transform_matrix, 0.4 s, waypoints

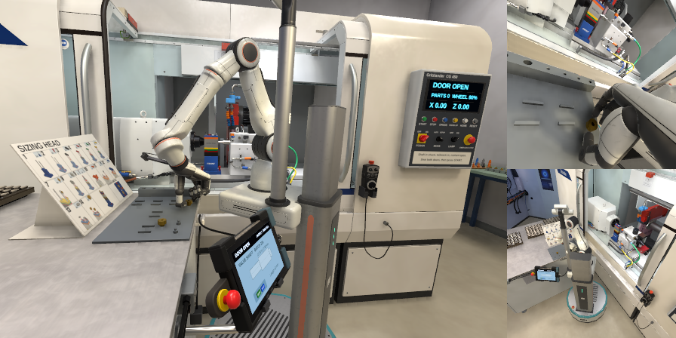R 283 235 931, 1 -3 -100, 14 -99 3, 22, tips 24 36 155, 24 97 156, 9 62 105, -14 57 94, -30 55 85. Base. Camera -393 911 1273, 49 -85 -20, -86 -51 4
matrix: 0.990 0.144 0.005 0.283 0.145 -0.989 -0.031 0.235 0.001 0.031 -1.000 0.931; gripper: 0.022; thumb: 0.024 0.036 0.155; index: 0.024 0.097 0.156; middle: 0.009 0.062 0.105; ring: -0.014 0.057 0.094; little: -0.030 0.055 0.085
base: 0.000 0.000 0.000

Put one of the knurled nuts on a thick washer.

matrix: 0.989 0.146 0.004 0.283 0.146 -0.989 -0.028 0.235 0.000 0.028 -1.000 0.929; gripper: 0.023; index: 0.024 0.098 0.156; middle: 0.008 0.062 0.105; ring: -0.014 0.057 0.093; little: -0.030 0.055 0.084
